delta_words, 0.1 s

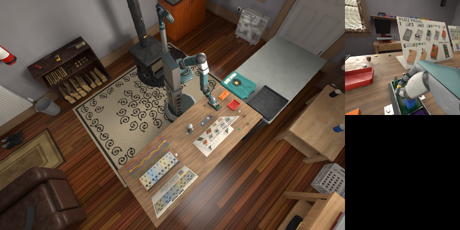R 382 1504 820, 65 76 -6, 0 -8 -100, 1, tips 15 35 125, 16 57 126, 7 45 63. Base. Camera 1551, -7 90 42, 100 7 0

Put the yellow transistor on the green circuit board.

R right 2 down 1 close 1t502509497i502490497m500500501 B500500500
